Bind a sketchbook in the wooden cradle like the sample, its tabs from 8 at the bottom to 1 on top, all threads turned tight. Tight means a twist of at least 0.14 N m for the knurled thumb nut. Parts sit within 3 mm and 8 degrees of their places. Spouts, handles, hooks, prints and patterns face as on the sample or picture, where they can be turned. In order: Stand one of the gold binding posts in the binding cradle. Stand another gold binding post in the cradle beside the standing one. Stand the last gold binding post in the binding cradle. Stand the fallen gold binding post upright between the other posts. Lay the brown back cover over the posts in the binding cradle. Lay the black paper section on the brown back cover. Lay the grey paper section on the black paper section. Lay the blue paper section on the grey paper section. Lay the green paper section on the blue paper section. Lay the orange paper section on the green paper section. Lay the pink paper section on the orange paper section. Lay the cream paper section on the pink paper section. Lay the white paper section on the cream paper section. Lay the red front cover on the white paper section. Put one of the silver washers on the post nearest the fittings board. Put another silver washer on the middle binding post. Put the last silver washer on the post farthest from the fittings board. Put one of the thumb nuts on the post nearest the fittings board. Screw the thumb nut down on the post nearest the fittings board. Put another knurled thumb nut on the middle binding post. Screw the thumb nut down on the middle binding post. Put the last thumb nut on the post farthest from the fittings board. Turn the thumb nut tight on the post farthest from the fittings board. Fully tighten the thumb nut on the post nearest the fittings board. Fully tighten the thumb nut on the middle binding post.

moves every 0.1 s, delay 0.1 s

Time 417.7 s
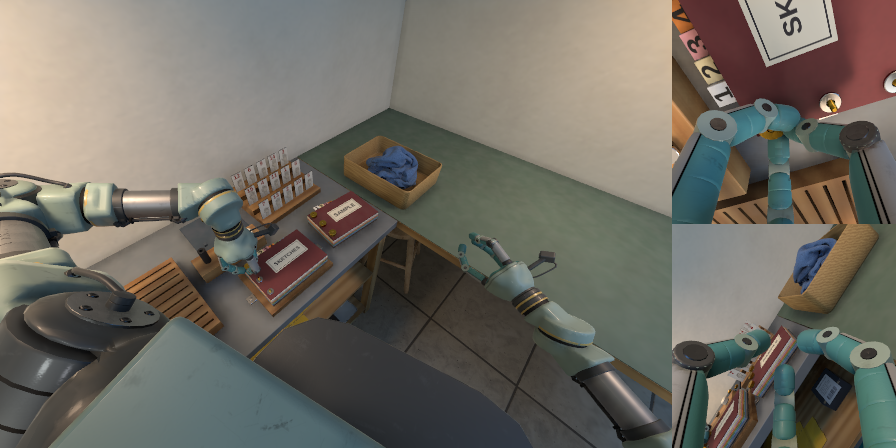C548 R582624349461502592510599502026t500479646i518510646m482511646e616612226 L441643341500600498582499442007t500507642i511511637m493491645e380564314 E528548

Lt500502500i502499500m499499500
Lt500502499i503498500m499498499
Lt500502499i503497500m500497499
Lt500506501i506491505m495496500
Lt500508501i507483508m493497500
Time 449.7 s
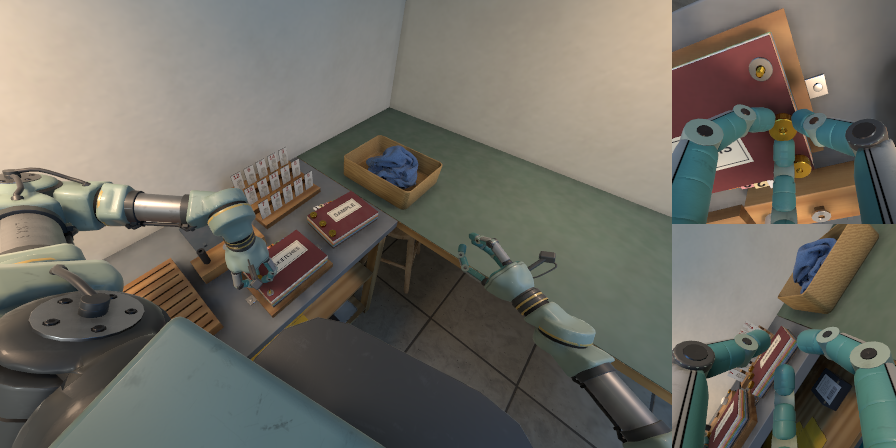C548 R586627346460502592510599502026t500479646i518510646m482511646e621614223 L454645331500600499441499419016t500516646i515492646m486492646e388567314 E528548

Lt500491496i489508494m512504494
hold
hold
hold
hold
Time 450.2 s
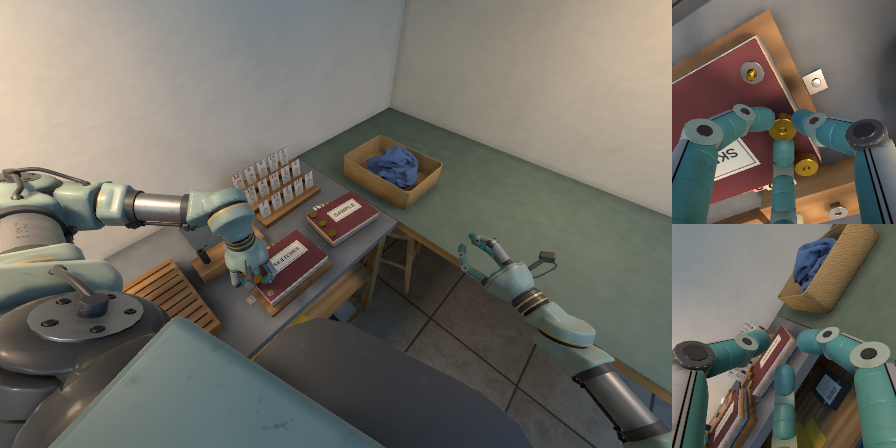C548 R586627346460502592510599502026t500479646i518510646m482511646e621614223 L454645331500600499435499424017t500516646i515492646m487492646e388567315 E528548

hold
hold
L501499498
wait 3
L500498499500492500500t500496498i494504497m506503497
L500498499500481500500t500501500i499500500m501500500
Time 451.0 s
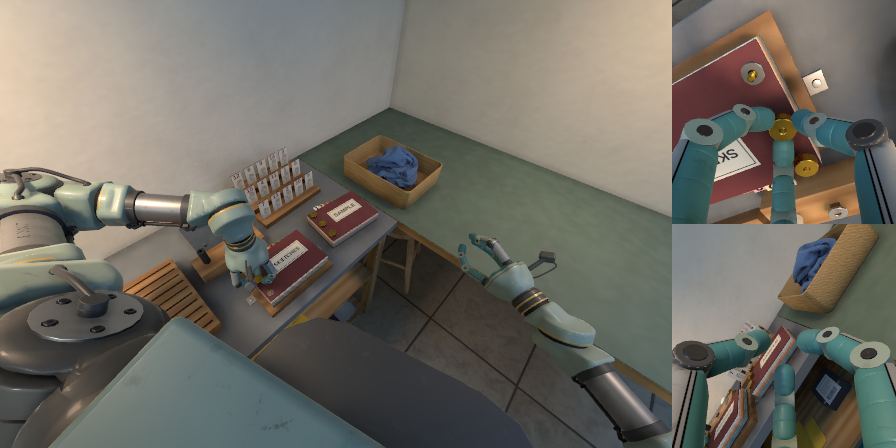C548 R582624348461502592510599502026t500479646i518510646m482511646e616612225 L450642334500600499435499424017t500516646i515492646m487492646e384565318 E528548

L500499499500462500500t500502500i501499500m499499500
L500499499500446500500t500503500i502499500m497499500
L500499499500436500500i502499500
L500499499500432500500
L500499499500431500500t500501500i500499500m498499500
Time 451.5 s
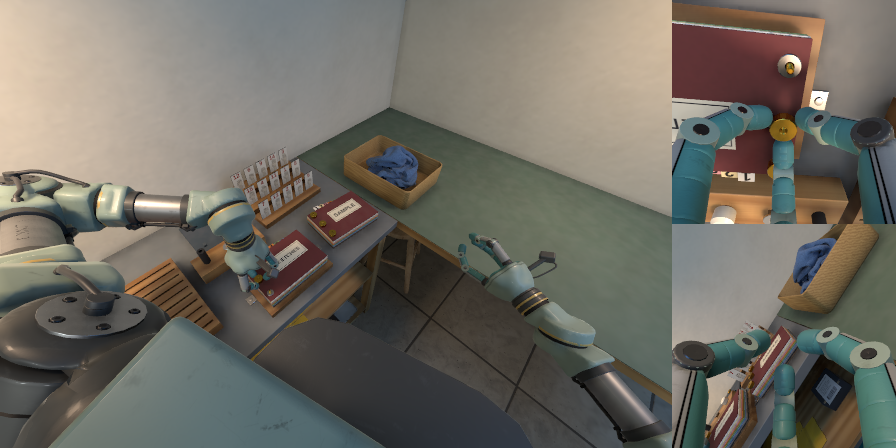C548 R582624348461502592510599502026t500479646i518510646m482511646e616612225 L450642334500600499494499400023t500519646i518491646m484490646e384565317 E528548

L500498499500431500500t500501500
L500498499500431500500i500499500
L500498498500430500500t500501500
L500499498500430500500
L500499499500430501500
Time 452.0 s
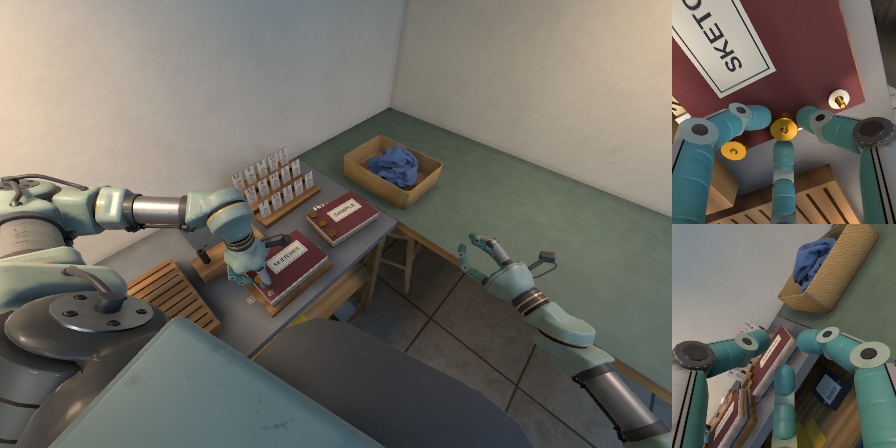C548 R582624348461502592510599502026t500479646i518510646m482511646e616612225 L450642334501600499582499442025t500520646i518490646m482489646e383567316 E528548

L500499499500431501500
L500499499500431501500
L500498499501431500500
L500498499501430500500
L500498499501430500500
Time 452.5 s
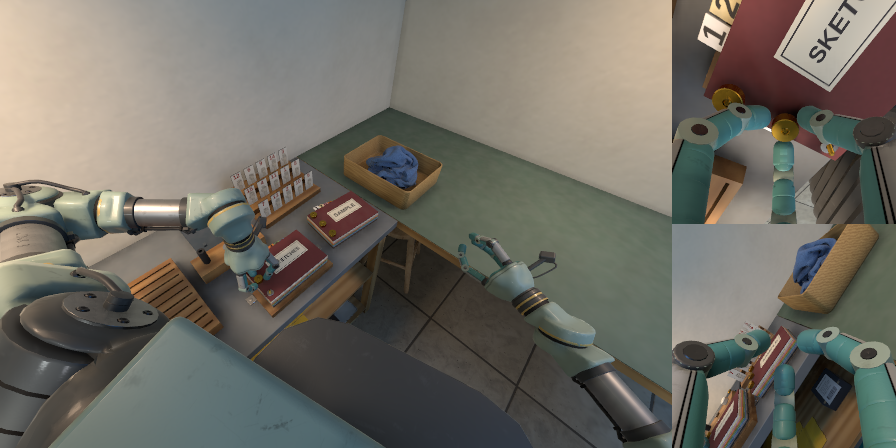C548 R586627346460502592510599502026t500479646i518510646m482511646e621614223 L454645331500600500588499548026t500521646i518490647m482489646e387572312 E528548

L501499498500430500500
L501499499500431500500
L500499499500431500500
L500499499500430500500
L500499499500430500500
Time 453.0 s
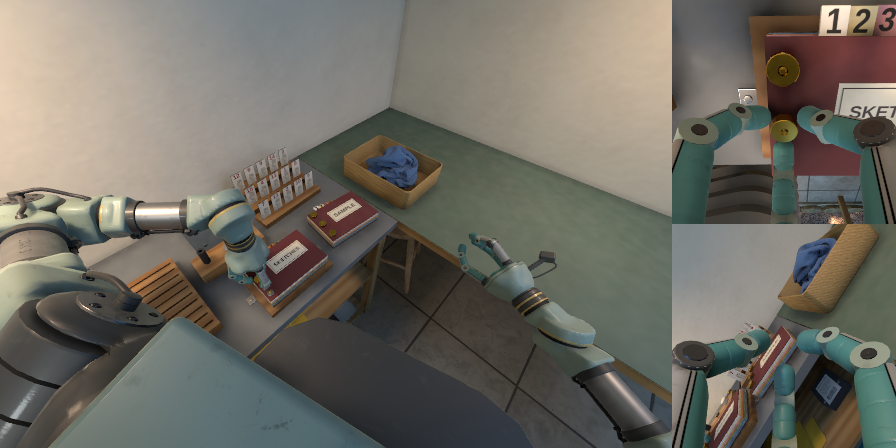C548 R582624348461502592510599502026t500479646i518510646m482511646e616612225 L450642334500600501506499600026t500521646i518490647m482489646e383572314 E528548

L500499499500430500500
L500498499500431500500
L500498499500431500500
L500499498500431500500
L500499498500430500500
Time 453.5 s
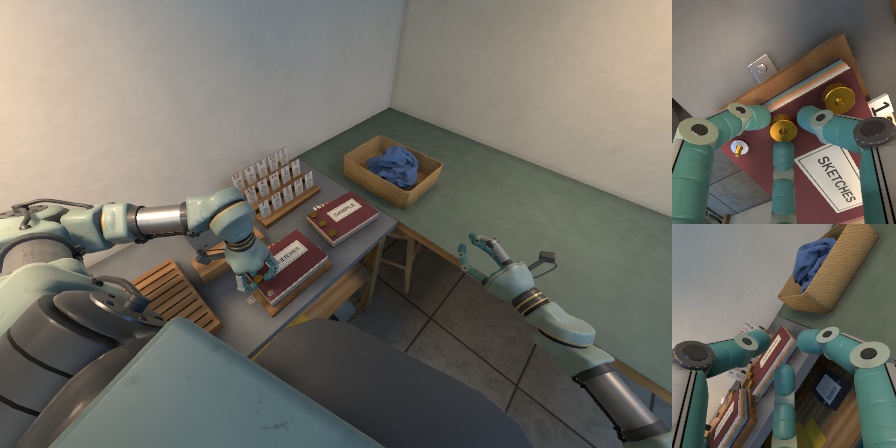C548 R582624348461502592510599502026t500479646i518510646m482511646e616612225 L450642334500600500424500566026t500521646i518490647m482489646e383576313 E528548

L500499499500430501500e503516496
L500499499500430500500
L500499499500435500500
L500499499500453500500
hold
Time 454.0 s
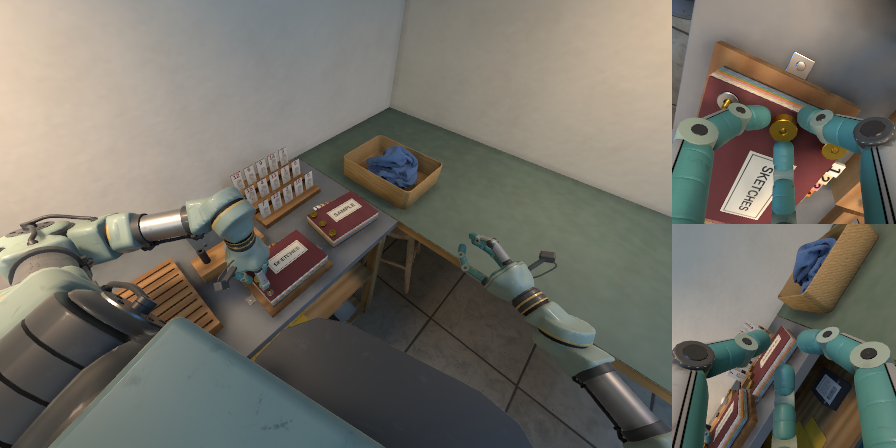C548 R582624348461502592510599502026t500479646i518510646m482511646e616612225 L450642334500600500404500473026t500521646i518490647m482489646e384583310 E528548

hold
hold
L500498499
hold
L500498499500502500500t500496500i496502500m504503500
L500498499500504500500
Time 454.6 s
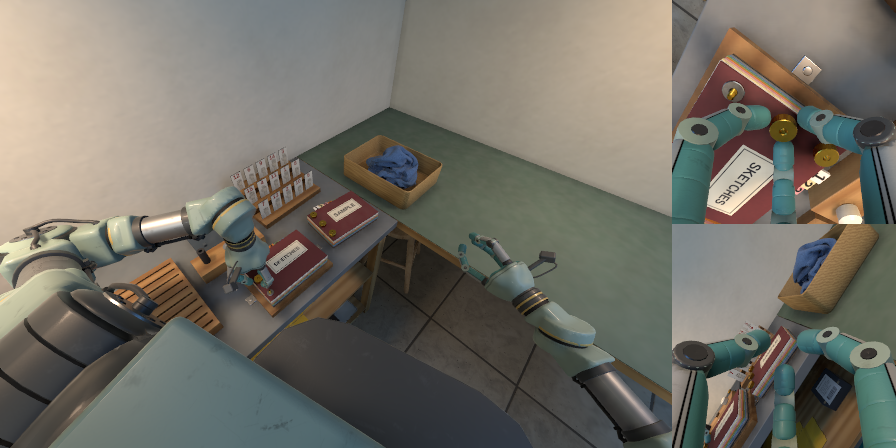C548 R582624348461502592510599502026t500479646i518510646m482511646e616612225 L450642334500600499408499460025t500520646i518490647m483490646e384585309 E528548

L500498499500511500500t500496500i496502500
L500498499500520500500t500496500i495503500m501500500
L500499499500534500500t500496498i494504497m506503497
L499499498500548500500t500491496i488508493m513507493
L499499499500560500500t500487493i483511489m519510489
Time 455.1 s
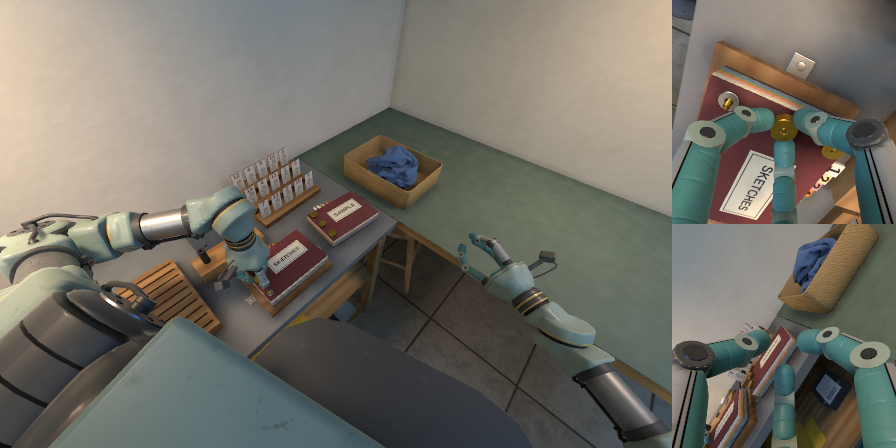C548 R582624348461502592510599502026t500479646i518510646m482511646e616612225 L450642334499600499400499495018t500517646i514491647m485492646e384581311 E528548

L500498499500565500500
L500498499500568500500i485510490
L500498499500568500500i485511490
L499498499500568500500
L500498499500568499500
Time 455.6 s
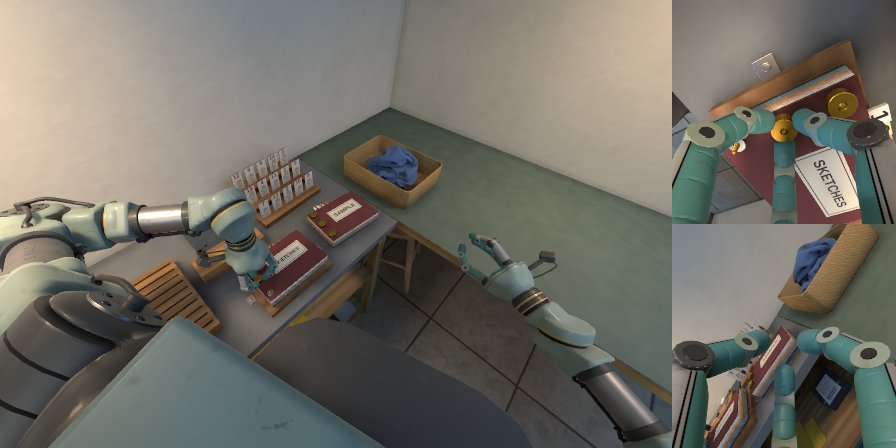C548 R586627346460502592510599502026t500479646i518510646m482511646e621614223 L454644331499600500431499573016t500516646i513491646m486492646e388579310 E528548

L500498499500569499500
L500498499500569500500
L500498498501569500500
L500498498501568500500
L499498499500568500500
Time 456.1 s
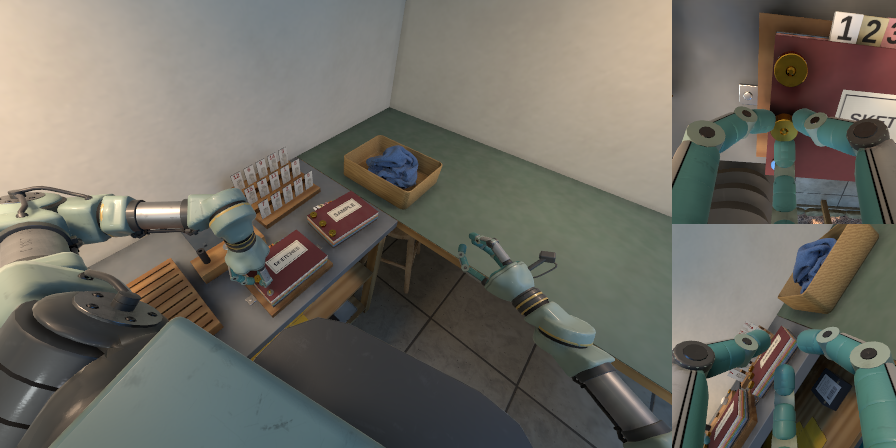C548 R582624348461502592510599502026t500479646i518510646m482511646e616612225 L450642334500600501525499597016t500516646i513491646m486493646e383571315 E528548

L500498499500568500500
L500498499500569500500
L500498499500569500500
L500498499500569500500
L500498499500569500500i486512490m517507490
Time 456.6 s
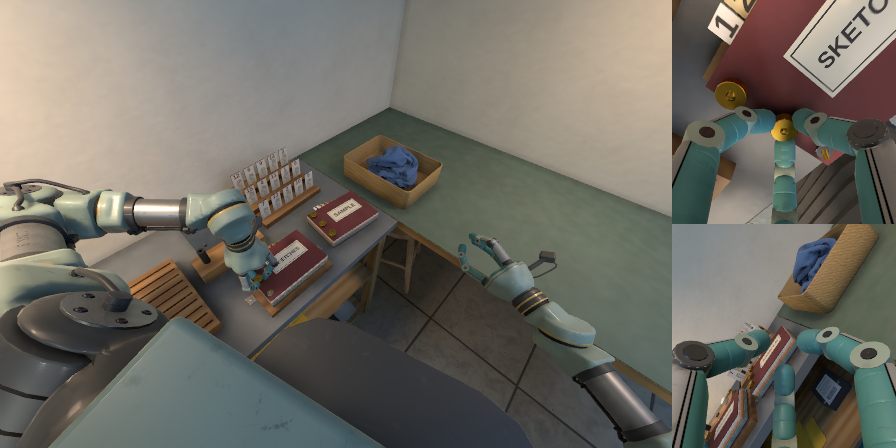C548 R586627346460502592510599502026t500479646i518510646m482511646e621614223 L454645331500600500595500532016t500516646i513491646m486493646e388571312 E528548

L500498499500569500500
L500498499500568500500
L500497499500568500500
L500497499500568500500
L500497499500569500500
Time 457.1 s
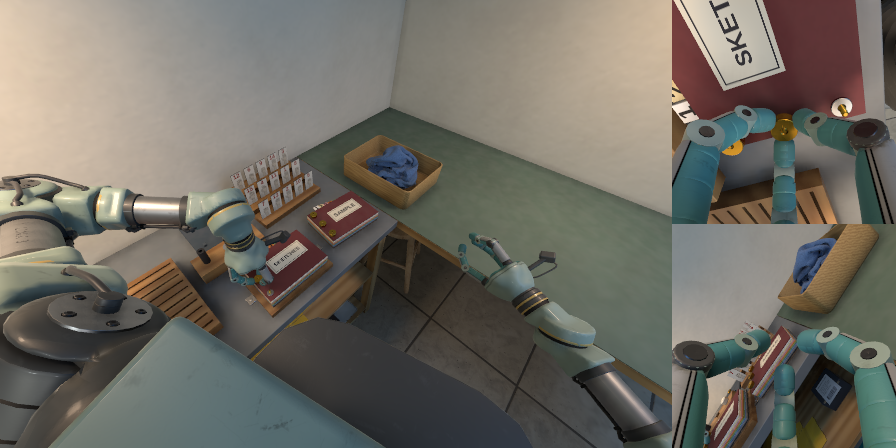C548 R582624348461502592510599502026t500479646i518510646m482511646e616612225 L450642334500600500578499437016t500516646i514492646m486492646e383567317 E528548

L500498499500569500500
L500498499500569500500
L500497498500569500500
L500498498500569500500
L500497499500569500500
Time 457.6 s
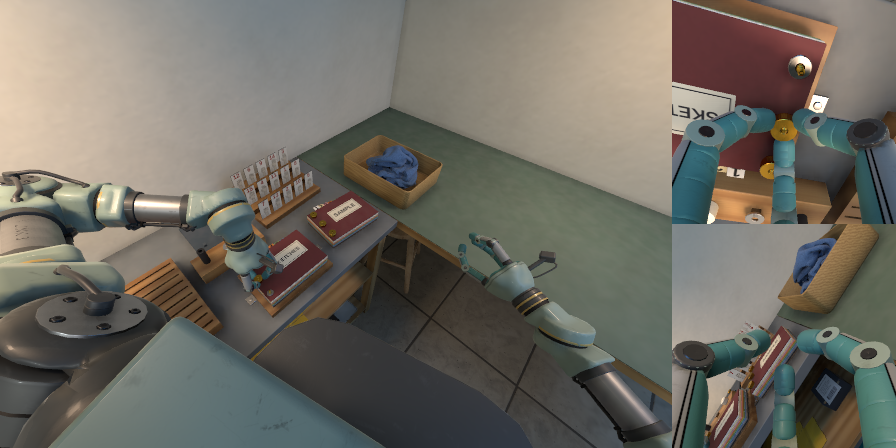C548 R586627346460502592510599502026t500479646i518510646m482511646e621614223 L454645331500600499480499402016t500516646i514492646m486492646e388568314 E528548

L500497499500557500500
L500497499500535500500
hold
hold
hold
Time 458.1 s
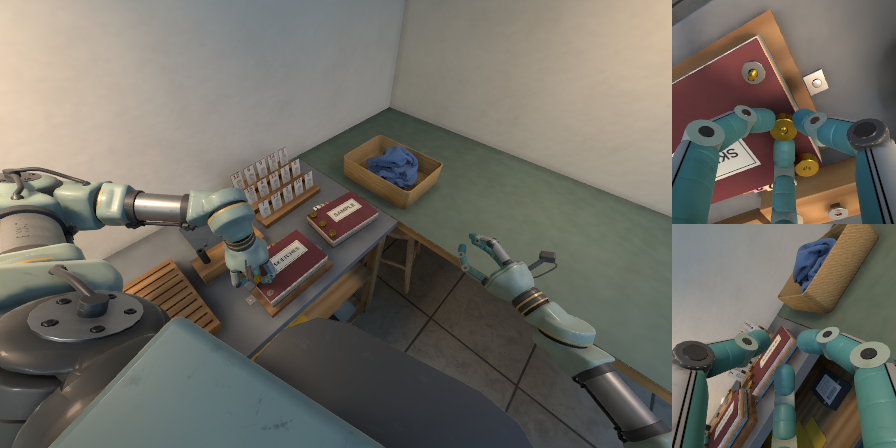C548 R586627346460502592510599502026t500479646i518510646m482511646e621614223 L454645331500600499435499424016t500516646i514492646m486492646e388567314 E528548

hold
L500498498500492500500t500490495i489510493m512506494
L500498498500481500500t500497498i496503498m504502498
L500498498500463500500t500501500i501500500m499500500
L500498498500449500500t500502500i502498500m498499500
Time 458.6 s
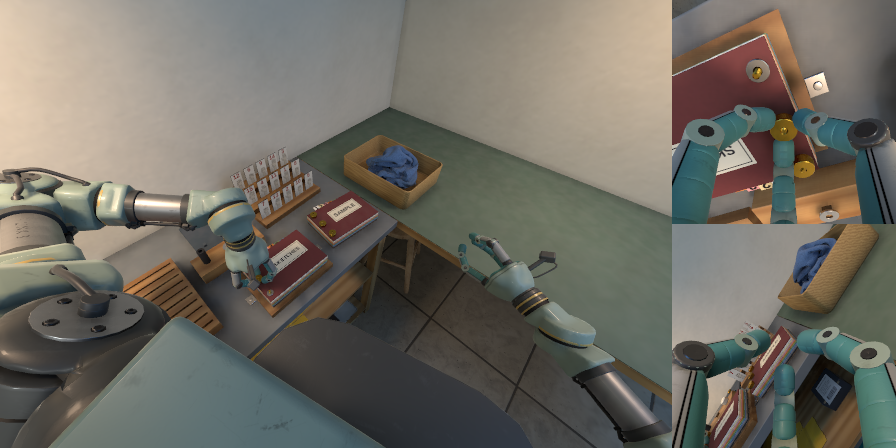C548 R586627346460502592510599502026t500479646i518510646m482511646e621614223 L454645331500600499445499416018t500517646i515492646m486491646e388567314 E528548

L500498499500439500500t500502500m498500500
L500498499500435500500t500502500
L500499499500434500500
L500499499500433501500
L500499499500433501500i501499500m499499500
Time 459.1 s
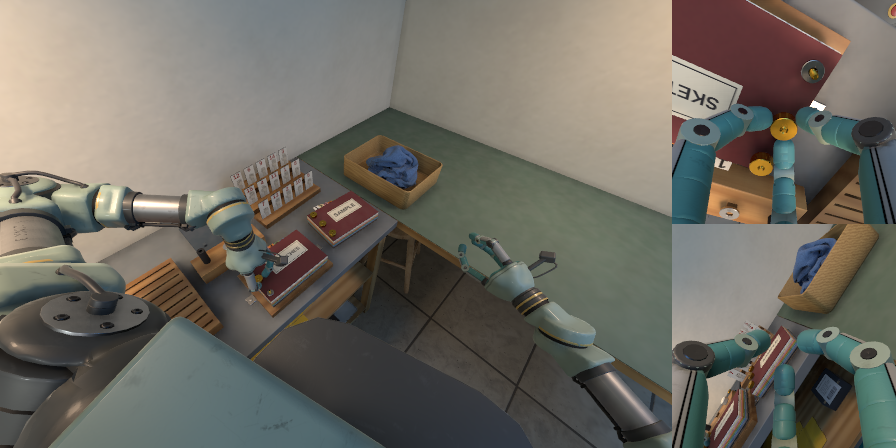C548 R582624348461502592510599502026t500479646i518510646m482511646e616612225 L450642334501600499539499408022t500520646i517490646m484491646e383566317 E528548

L500499499500433500500t500501500m498499500
L500499499501433500500
L500499499501434500500
L500499498500434500500
L500498498500433500500
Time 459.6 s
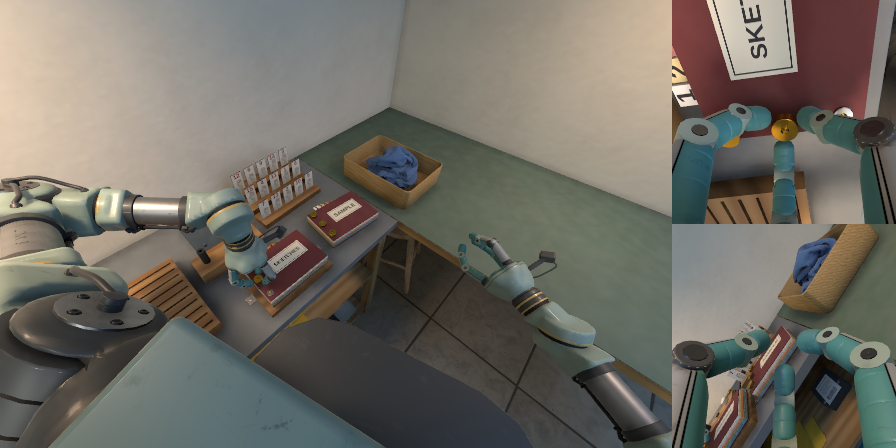C548 R582624348461502592510599502026t500479646i518510646m482511646e616612225 L450642334501600500598499480025t500521646i518490646m482490646e383567316 E528548

L500498498500433500500
L500499499500433500500
L501499499500433500500
L500499499500433500500
L500499499500433500500
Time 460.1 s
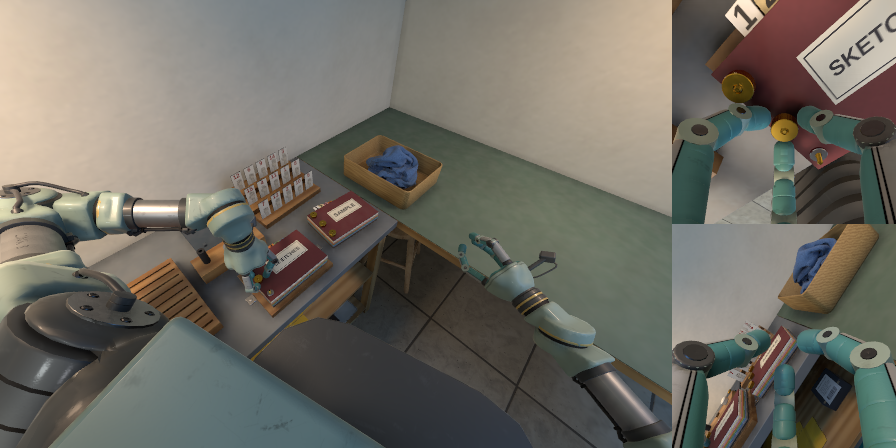C548 R582624348461502592510599502026t500479646i518510646m482511646e616612225 L450642334501600500578499563025t500521646i518490646m482490646e383569315 E528548

L500499499500434500500
L501499499500434500500
L500499499500434501500
L500499499500433501500
L500499499500433500500e502507499
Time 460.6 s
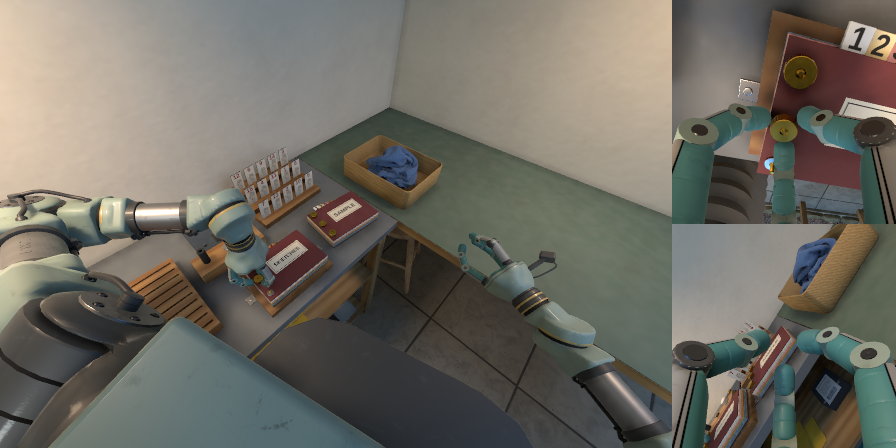C548 R582624348461502592510599502026t500479646i518510646m482511646e616612225 L450642334500600500482500598025t500521646i518490646m482490646e383573314 E528548

L500498499500433500500
L500498499500433500500
L500499499500433500500
L500499498500433500500
L500499499500434500500
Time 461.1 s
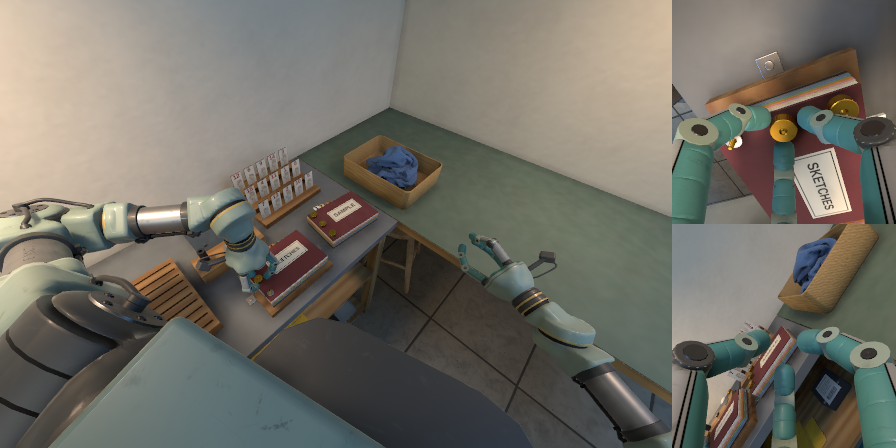C548 R582624348461502592510599502026t500479646i518510646m482511646e616612225 L450642334500600500408500540025t500521646i518490646m482490646e383577312 E528548

L500499499500437500500
L500499499500455500500
hold
hold
L500499498500498501500
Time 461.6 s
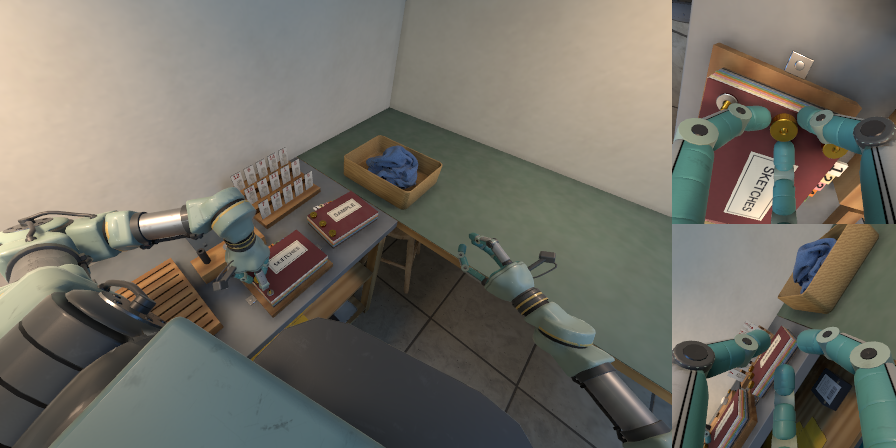C548 R582624348461502592510599502026t500479646i518510646m482511646e616612225 L450642334500600500402500483025t500521646i518490646m482490646e384581310 E528548

hold
hold
L500498499
hold
L500498499500502500500t500496500i496502500m504502500
L500499499500504500500
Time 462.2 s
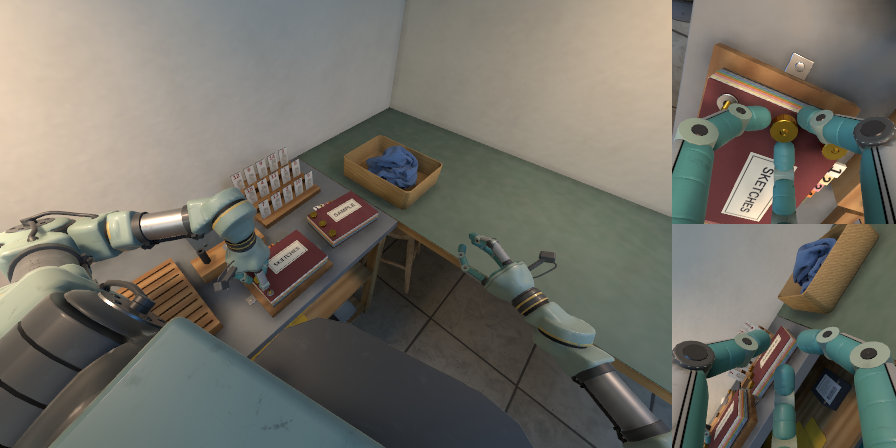C548 R582624348461502592510599502026t500479646i518510646m482511646e616612225 L450642334499600499402499483024t500520646i517490646m482490646e384581311 E528548

L500499499500511500500t500496500i496502500
L500499499500520500500i496503500m499500500
L500499499500534500500t500496498i494504497m506503497
L500499499500549500500t500487494i485510491m517509491
L499499500500561499500t500481490i478515484m525513484
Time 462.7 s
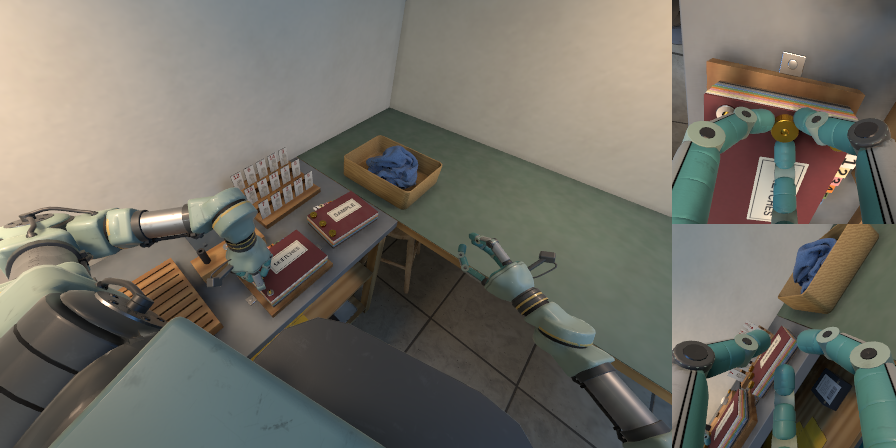C548 R582624348461502592510599502026t500479646i518510646m482511646e616612225 L450642334499600499401499510018t500517646i513491647m484492646e384580312 E528548

L499499500500567499500t500485492i484513488m520509488
L499498499500569500500m520509488
L500498499501570500500t500484492i483514488m522510487
L500498499500570500500t500482491i481516486m525511485
L500498500500570500500t500482490i481517485m525511484
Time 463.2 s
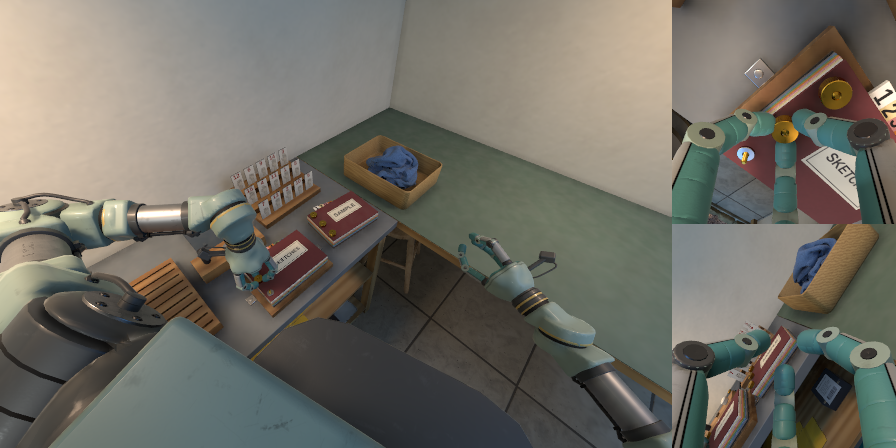C548 R582624348461502592510599502026t500479646i518510646m482511646e616612225 L450642334499600500452499588016t500516646i511490645m485493646e383574314 E528548

L500498499500570500500t500481489i480518484m527512483
L501498499500570500500t500480489i479519483m528512482
L500498499500570500500i480521483m528510482
L500498499500571500500i482523483m529507483
L500498499500571500500i483524483m529506483
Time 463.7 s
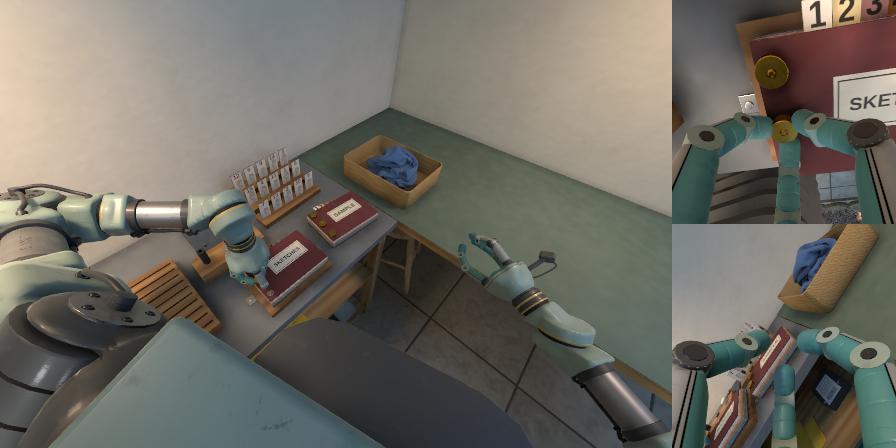C548 R586627346460502592510599502026t500479646i518510646m482511646e621614223 L454645331500600500558500582015t500516646i509488645m484497645e388573312 E528548

L500498499500571500500
L500498499500570500500i483525483m530505483
L500498499500570500500i484526483m530504483
L500498499500558500500
L500497499500537500500t499480488i484527482m531503482
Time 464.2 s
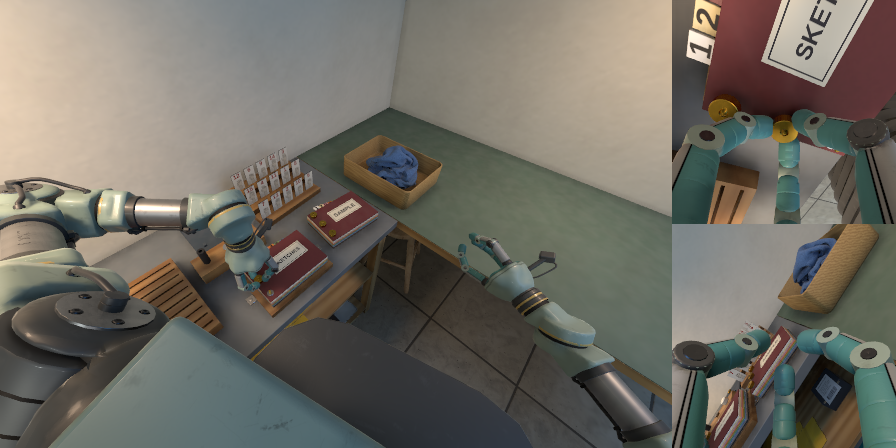C548 R586627346460502592510599502026t500479646i518510646m482511646e621614223 L454645331500600500600500496015t500516646i510488645m485496645e388570313 E528548

hold
Lt499480488i484528482
L500498499
hold
L500498499500501500500t499479488i484528481m530503482
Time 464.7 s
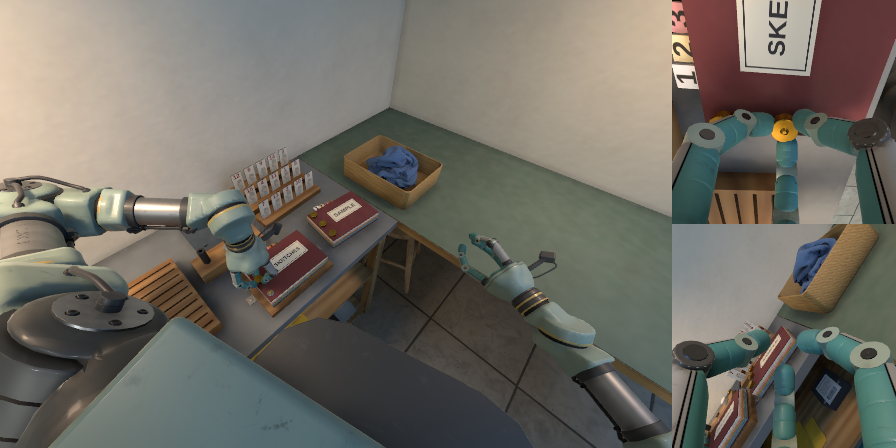C548 R582624348461502592510599502026t500479646i518510646m482511646e616612225 L450642334500600500598500482015t500516646i511490646m486494645e383567316 E528548

L500498499500505500500
L500498499500508500500
Lt499479488m527505484
hold
Lt499479488i479523481m524508485
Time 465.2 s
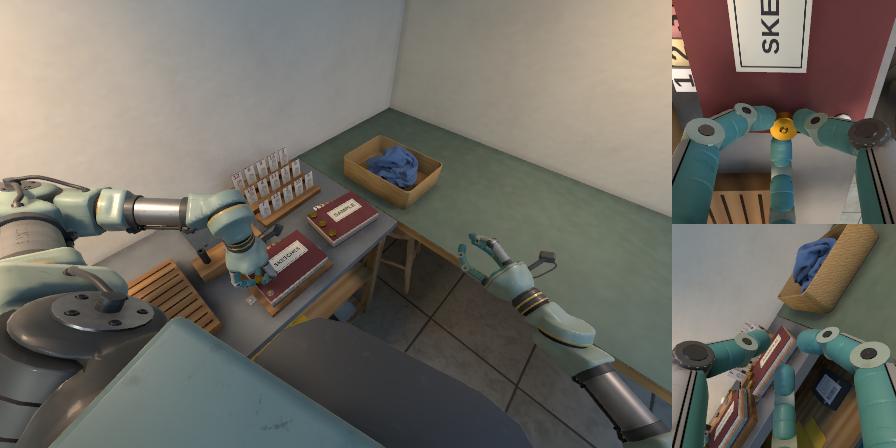C548 R582624348461502592510599502026t500479646i518510646m482511646e616612225 L450642334500600500597500475016t500516646i516495646m490491645e383567316 E528548

hold
L499497502501501500500t499482490i479498492m523513484
Lt499483490i479494492m521515484
L498498504
Lt499484491m521517484
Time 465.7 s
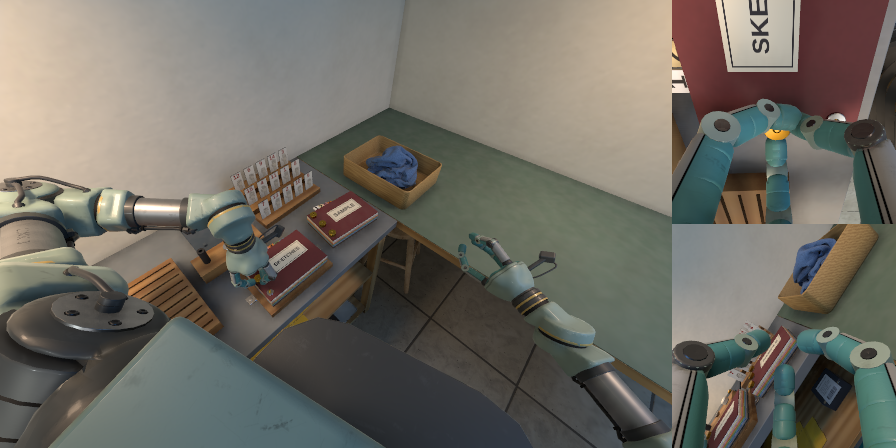C548 R582624348461502592510599502026t500479646i518510646m482511646e615612225 L450642333501600499597499474012t500512644i510511638m492488645e383567317 E528548

Lt500492496i490499496m512509493
Lt500499500i500501500m501500500
Lt500501500i501499500m499499500
Lt500502499i502498500m499498499
Lt500502499i503497500m499497499
Lt500502499m499498499
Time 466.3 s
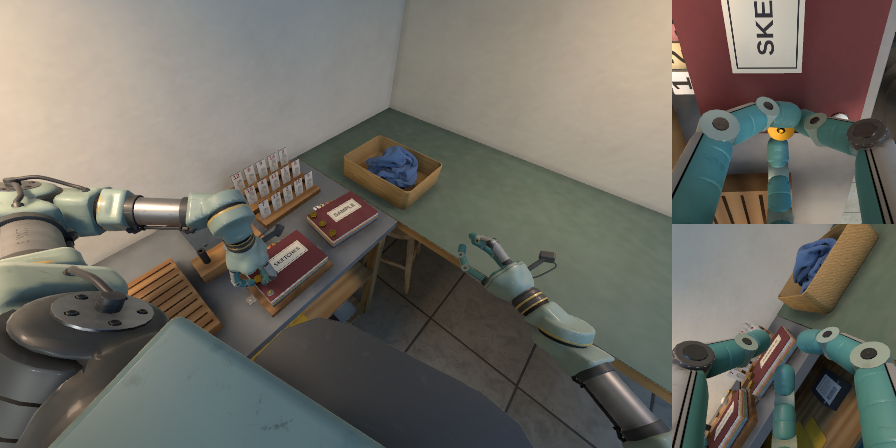C548 R582624348461502592510599502026t500479646i518510646m482511646e615612225 L450642334501600500597499474018t500516645i512512639m488487646e383567317 E528548

Lm498499500
Lt500500499
hold
Lt500499499
Lt500498499
hold
Lt500498499
hold
Lt500498499
hold
Lt500498499
hold
L500499499500499500500
L500499499500492500500t500497499
